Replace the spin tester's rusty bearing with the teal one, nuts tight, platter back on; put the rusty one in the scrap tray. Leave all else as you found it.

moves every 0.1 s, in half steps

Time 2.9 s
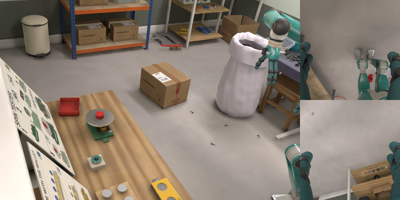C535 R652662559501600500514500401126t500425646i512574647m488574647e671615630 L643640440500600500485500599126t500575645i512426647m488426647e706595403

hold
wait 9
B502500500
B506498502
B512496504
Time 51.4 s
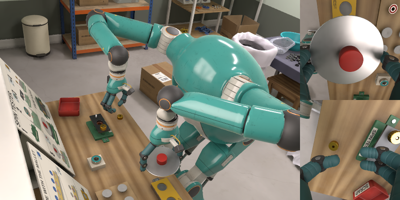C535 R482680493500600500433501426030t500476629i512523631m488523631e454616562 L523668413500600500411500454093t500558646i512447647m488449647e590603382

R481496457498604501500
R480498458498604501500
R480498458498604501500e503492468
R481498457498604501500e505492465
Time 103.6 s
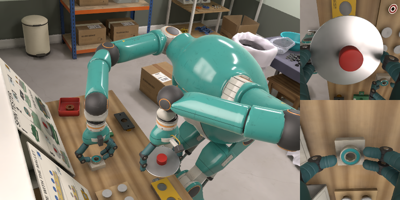C535 R471694436500600500588500548039t500471629i512528631m488528631e471630510 L523668413500600500411500454093t500558646i512446647m488450647e590603382

hold
hold
hold
R500500500t500506500i500495500m500495500
hold
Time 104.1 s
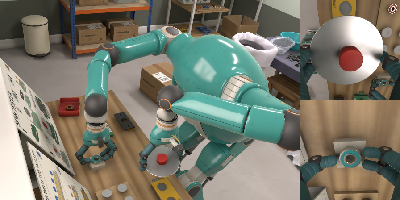C535 R471695436500600500588500548036t500473629i512526631m488526631e471631510 L523668413500600500411500454093t500558646i512446647m488450647e590603382

Ri500495500m500495500
Rt500503500i500495500m500495500
Rt500497500i500495500m500495500
Rt500498499i500499499m500499499 Li500513501
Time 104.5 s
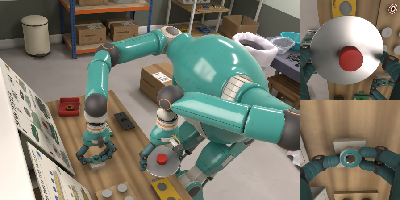C535 R471695436500600500588500548029t500475630i512521631m488521631e471631510 L523668413500600500411500454093t500558646i512446647m488450647e590603382

Rt500501498i500498498m500498498
Rt500506497i500498498m500498498
Ri500497499m500497499
Rt500507498i500495499m500495499
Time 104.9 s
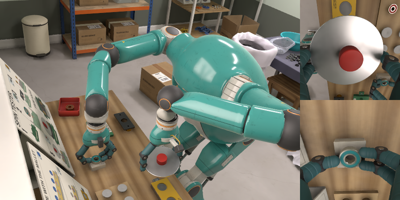C535 R471695436500600500588500548028t500476628i512521630m488521630e471631510 L523668413500600500411500454093t500558646i512446647m488450647e590603382

R500492500t500506499
R500476500i500494498
R501454504m500494498
R501434510t500506498 Lm500507502
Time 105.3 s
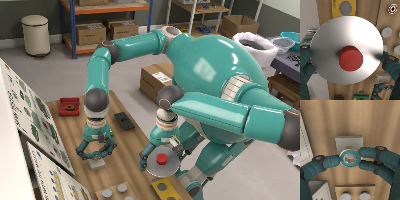C535 R471689436500600500588500548027t500476629i512521631m488521631e471628511 L523668413500600500411500454093t500558646i512446647m488450647e590603382

R497436532e480456531
R496460566
R493484590
R493498598
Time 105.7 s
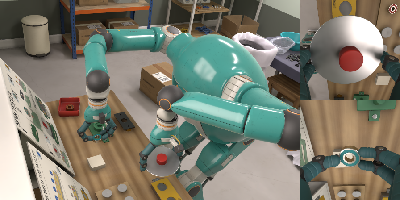C535 R470681451500600499588500548027t500476629i512521631m488521631e463622523 L523668413500600500411500454094t500558646i512446647m488449648e590602382

R495500597
R495500599e467490593
R493500598
R493500598
